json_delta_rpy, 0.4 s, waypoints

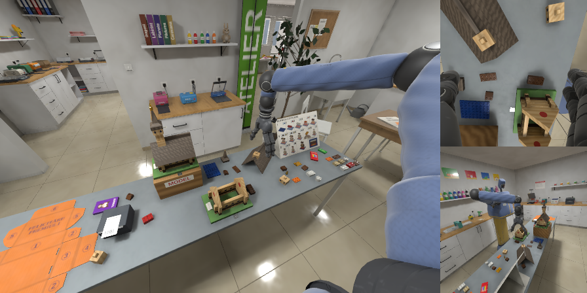R 763 -412 248, -5 -1 -100, -98 -18 5, 152, tips 0 -93 177, 15 90 178, -15 90 178. Base. Camera 141 -27 767, 77 -18 -61, -23 -97 0

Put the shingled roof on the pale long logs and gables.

{"arm": {"position": {"x": 9.2, "y": -5.9, "z": -5.9}, "rotation": {"roll": 0.4, "pitch": -0.2, "yaw": 0.4}, "grip": 0.85, "thumb": {"thumb_x": 0.0, "thumb_y": 16.9, "thumb_z": 0.5}, "index": {"index_x": 0.0, "index_y": -17.7, "index_z": 0.2}, "middle": {"middle_x": 0.0, "middle_y": -17.6, "middle_z": 0.2}}, "base": {"forward": 0.1, "left": 0.0, "turn_left": 0.0}}
